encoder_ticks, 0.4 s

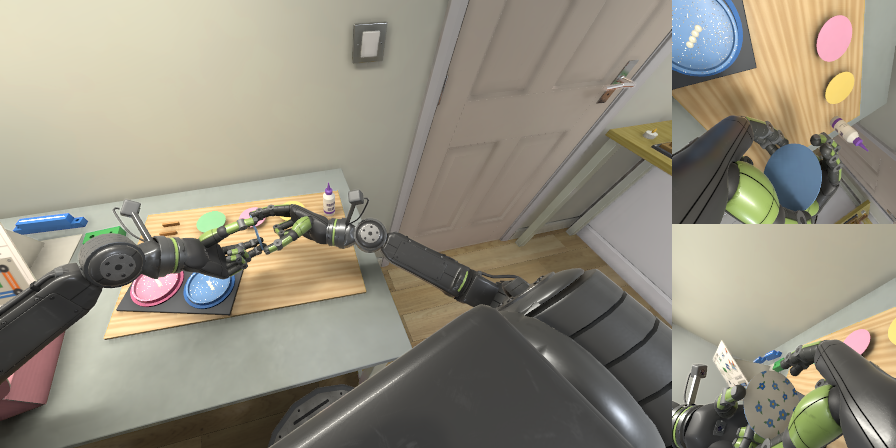R joints 5 38 -24 112 99 -21 34, 450 -73 168, 4 100 3, 99 -4 -10, 87, tips 15 -4 125, 24 98 126, 6 98 125, -10 40 66, -22 39 60. L joints 62 37 -75 106 89 -44 142, 448 -56 172, 0 -100 -1, -16 -1 99, 73, tips 16 -4 125, 24 -93 126, 6 -90 126, -10 -40 64, -21 -39 58. Torso joints 446. Base. Camera 89 -39 590, 55 -32 -77, -50 -87 0
2104,2476,1780,3325,3174,1805,2438,87,15,-4,125,24,98,126,6,98,125,-10,40,66,-22,39,60,2750,2473,1199,3257,3058,1549,3667,73,16,-4,125,24,-93,126,6,-90,126,-10,-40,64,-21,-39,58,446,0,0,2048

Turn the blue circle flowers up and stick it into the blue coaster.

2117,2479,1755,3325,3173,1827,2442,87,15,-4,125,24,97,126,6,97,125,-10,40,66,-21,39,60,2750,2473,1200,3257,3058,1549,3668,71,16,-6,125,24,-92,126,6,-89,125,-10,-40,64,-21,-39,58,446,0,0,2048
